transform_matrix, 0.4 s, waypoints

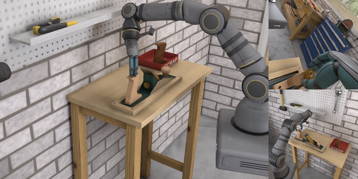R 502 -33 142, 0 1 -100, -19 98 1, 31, tips 13 17 105, 20 61 105, 6 61 105. Base. Camera 247 1173 669, 18 -88 -44, -98 -22 3
matrix: -0.982 -0.190 -0.002 0.502 -0.190 0.982 0.006 -0.033 0.001 0.006 -1.000 0.142; gripper: 0.031; thumb: 0.013 0.017 0.105; index: 0.020 0.061 0.105; middle: 0.006 0.061 0.105
base: 0.000 0.000 0.000

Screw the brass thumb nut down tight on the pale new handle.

matrix: -0.982 -0.190 -0.003 0.501 -0.190 0.982 0.005 -0.033 0.002 0.006 -1.000 0.142; gripper: 0.024; thumb: 0.013 0.023 0.105; index: 0.020 0.057 0.105; middle: 0.006 0.056 0.105
